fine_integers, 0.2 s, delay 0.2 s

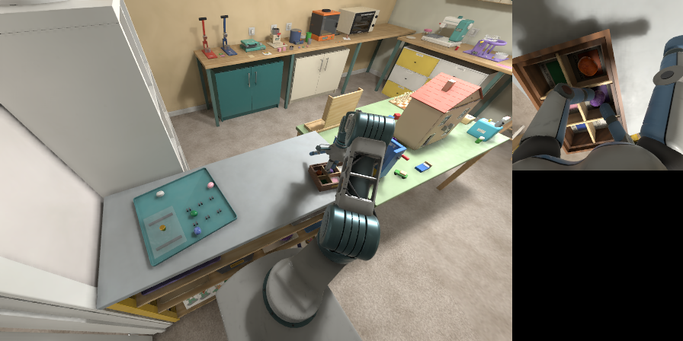R 438 -492 841, 0 0 -100, 31 -95 0, 20, tips 0 -20 157, 126 0 136, 0 19 157, -125 0 137. Base. Head -25 49. Camera 11 130 1564, 60 -28 -75, -43 -91 0
43772,-49160,84078,30996,4969,-34,2006,0,-2040,15709,12555,0,13648,0,1866,15715,-12537,0,13676,0,0,0,-4393,8489

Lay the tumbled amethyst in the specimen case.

43707,-49152,84401,30999,4962,-36,2463,0,-2255,15749,12490,0,13726,0,2107,15766,-12474,0,13725,2,1,0,-4388,8489
